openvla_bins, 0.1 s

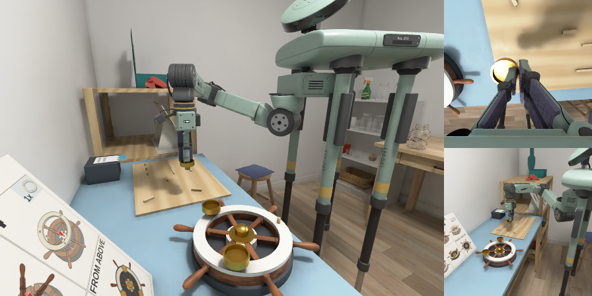R -116 28 657, -1 96 28, -32 -27 91, 4. Base. Camera 1144, 0 -96 -28

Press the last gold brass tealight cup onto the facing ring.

145 131 114 127 124 127 0 128 128 128
